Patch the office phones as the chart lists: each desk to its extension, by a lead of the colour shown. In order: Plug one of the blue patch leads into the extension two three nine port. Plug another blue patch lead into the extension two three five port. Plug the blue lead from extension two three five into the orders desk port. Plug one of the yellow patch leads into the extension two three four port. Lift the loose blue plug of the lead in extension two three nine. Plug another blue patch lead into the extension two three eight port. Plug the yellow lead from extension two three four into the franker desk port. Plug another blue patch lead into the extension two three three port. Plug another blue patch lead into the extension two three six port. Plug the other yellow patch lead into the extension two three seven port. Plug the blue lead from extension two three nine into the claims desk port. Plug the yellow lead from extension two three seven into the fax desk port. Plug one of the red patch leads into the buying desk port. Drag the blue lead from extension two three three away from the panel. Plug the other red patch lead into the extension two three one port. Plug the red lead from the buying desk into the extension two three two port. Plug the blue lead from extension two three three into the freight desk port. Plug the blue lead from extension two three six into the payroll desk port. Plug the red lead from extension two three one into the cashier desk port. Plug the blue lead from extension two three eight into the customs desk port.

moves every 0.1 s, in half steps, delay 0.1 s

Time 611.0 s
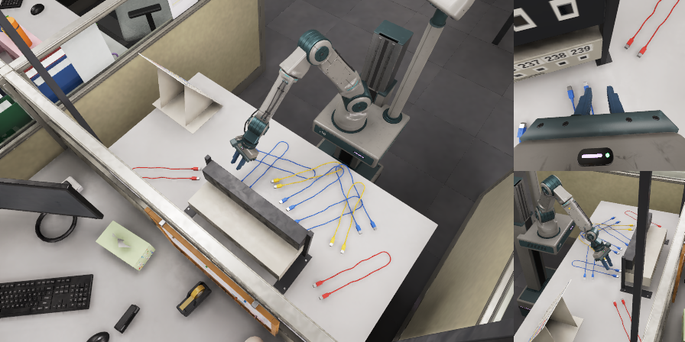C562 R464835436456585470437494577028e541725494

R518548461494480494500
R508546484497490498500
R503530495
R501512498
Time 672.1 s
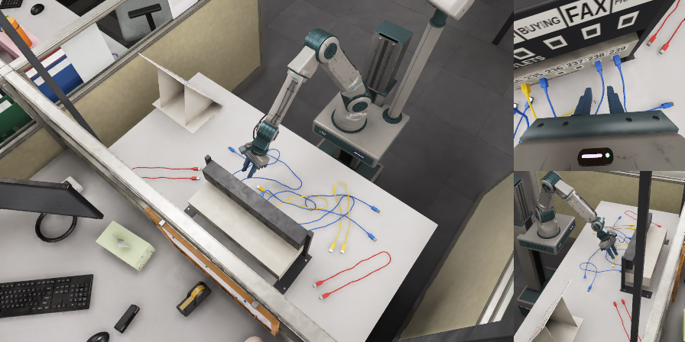C562 R476827424461587470439499579028e548721491

R535480505503540495500
R534480503502540494500
R534480503500540496500
R536480504502540497500
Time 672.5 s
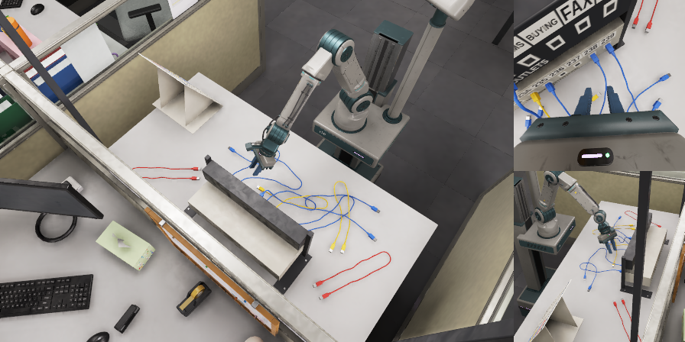C562 R484822425457589484466500594028e559717484

R536482504502540497500
R534488503500538496500
R531496501500536496500
R524518496500532496500
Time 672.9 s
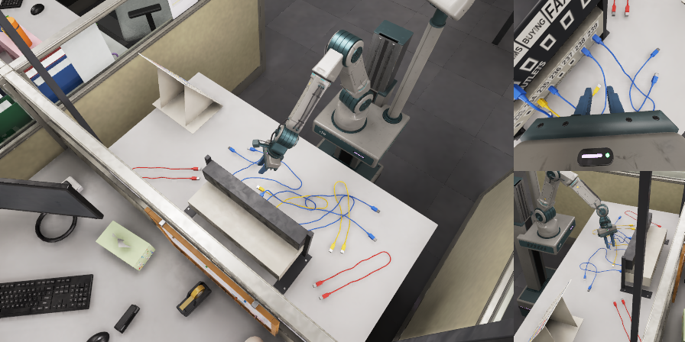C562 R491819426456590497493500600028e566715480

R514548493500524496500
R504572490501514498500
R495582490501506498500
R493584488e460534455
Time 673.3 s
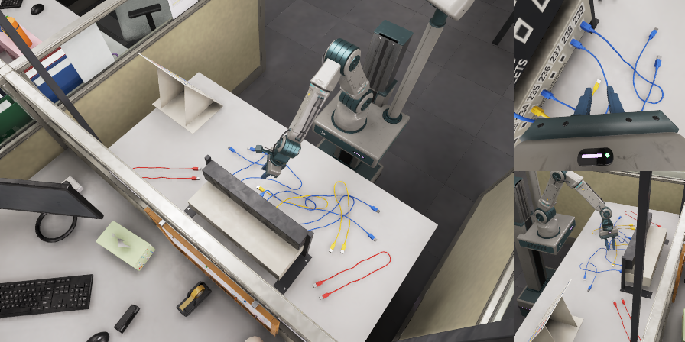C562 R494829424458591504508500600028e563718474

R490584489e460536455
R490576489e467536455
R492564490e476532459
R494542494e487524473
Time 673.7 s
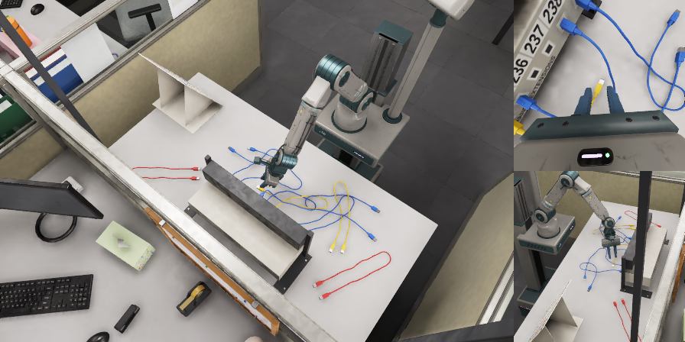C562 R492846422458591504509500600028e555725464

R499520497e494510487
hold
hold
hold
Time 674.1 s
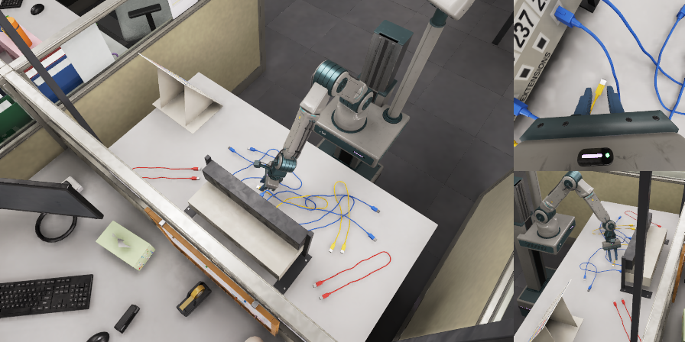C562 R491850421458591504509500600028e554728460

R499516502500500500508
R496532502
R496540502
R496534502499502502500
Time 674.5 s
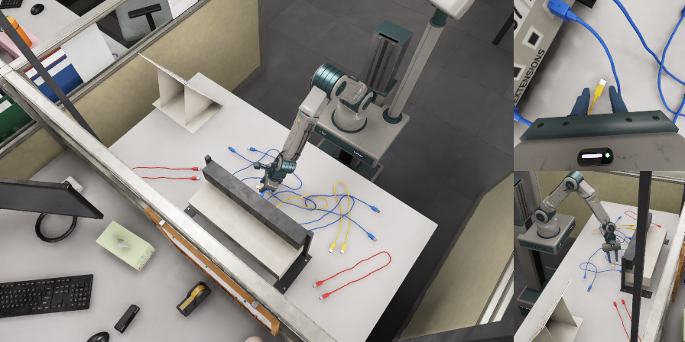C562 R491853421458591504508500600036e553730458

R499522502
hold
R499500502
hold
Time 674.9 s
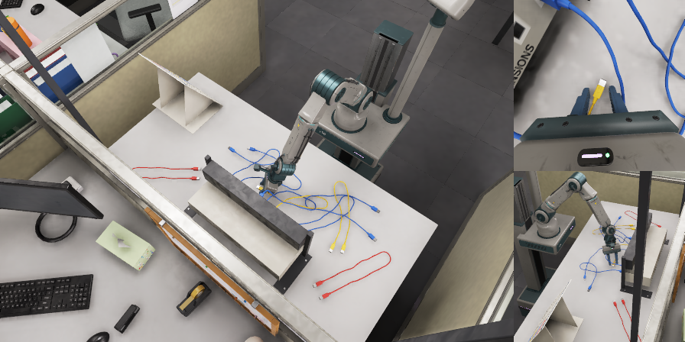C562 R491858421458591504509500600036e552732454

hold
hold
R500500500500500500464
hold
hold
